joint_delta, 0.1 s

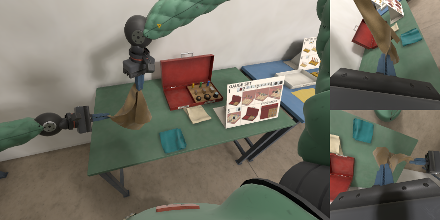R joints 125 31 -123 124 -70 57 49, 599 -24 425, -1 13 -99, -50 86 12, 2. L joints 78 70 -105 130 99 -9 -83, 598 152 284, 32 -85 -41, -70 8 -71, 2. Torso joints 888. Base. Head -14 49. Camera 139 -15 794, 63 -16 -76, -25 -97 0

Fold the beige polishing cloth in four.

R500512493516494469576498 L521508504507527440533499 B500500500
